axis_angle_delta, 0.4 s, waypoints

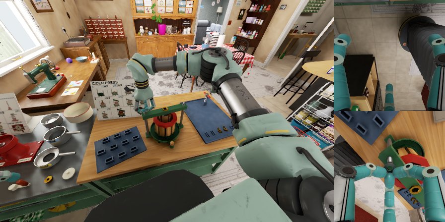R 554 -73 263, 0 -1 -100, 36 -93 1, 5, tips 0 -15 132, 12 8 132, -2 1 131. L 292 383 364, 0 0 -100, 36 -93 0, 142, tips 0 82 147, 71 -41 147, -71 -41 147. Base. Head -22 43. Camera 103 -7 673, 68 -28 -68, -37 -93 2

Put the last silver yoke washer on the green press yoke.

right position: 0.1 0.0 -1.7; rotation: -0.50 -0.87 -0.03 0.5; gripper: 0.2; thumb: 0.0 0.2 -0.1; index: -0.2 -0.3 -0.2; middle: 0.0 0.0 0.0
left position: 0.0 0.0 0.0
base: 0.0 0.0 0.0
